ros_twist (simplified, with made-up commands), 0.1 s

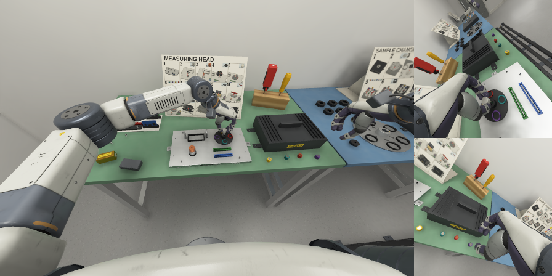R 396 -455 191, 0 0 -100, 98 -21 0, 26, tips 15 26 124, 23 67 125, 6 67 125, -10 40 66, -21 39 60. L 545 -118 77, 0 0 -100, -12 99 0, 13, tips 15 -31 124, 23 -59 125, 6 -60 125, -10 -42 58, -22 -41 52. Base. Head -5 49. Camera 128 -6 509, 65 -5 -76, -8 -100 0

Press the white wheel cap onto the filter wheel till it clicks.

right_twist: {linear: {x: 0.000, y: 0.000, z: 0.000}, angular: {x: 0.00, y: 0.00, z: 0.00}}
right_gripper: {position: 0.026}
right_thumb: {thumb_x: 0.000, thumb_y: 0.000, thumb_z: 0.000}
right_index: {index_x: 0.000, index_y: 0.000, index_z: 0.000}
right_middle: {middle_x: 0.000, middle_y: 0.000, middle_z: 0.000}
right_ring: {ring_x: 0.000, ring_y: 0.000, ring_z: 0.000}
right_little: {little_x: 0.000, little_y: 0.000, little_z: 0.000}
left_twist: {linear: {x: 0.000, y: 0.001, z: -0.010}, angular: {x: 0.00, y: 0.00, z: 0.00}}
left_gripper: {position: 0.000}
left_thumb: {thumb_x: 0.000, thumb_y: 0.000, thumb_z: 0.000}
left_index: {index_x: 0.000, index_y: 0.000, index_z: 0.000}
left_middle: {middle_x: 0.000, middle_y: 0.000, middle_z: 0.000}
left_ring: {ring_x: 0.000, ring_y: 0.000, ring_z: 0.000}
left_little: {little_x: 0.000, little_y: 0.000, little_z: 0.000}
cmd_vel: {linear: {x: 0.000, y: 0.000}, angular: {z: 0.00}}
head: {pan: 0.00, tilt: 0.00}
